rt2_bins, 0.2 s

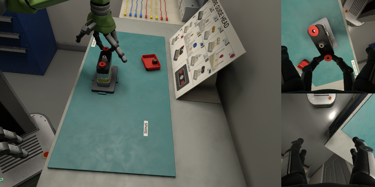R 522 92 190, 0 0 -100, 0 100 0, 126, tips 18 -74 147, 18 74 147, -18 74 147, -18 -74 147. L 268 502 142, 0 0 -100, -91 -42 0, 126, tips 19 98 131, 18 -104 128, -18 -17 150, -18 18 150. Base. Camera 774 241 580, -46 45 -77, 60 80 11

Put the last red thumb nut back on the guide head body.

0 128 128 128 128 128 128 0 128 128 128 128 128 128 128 128 128 128 128 128 122 127 128 128 128 38 0 128 128 128 128 128 128 128 128 128 128 128 128 128 128 128
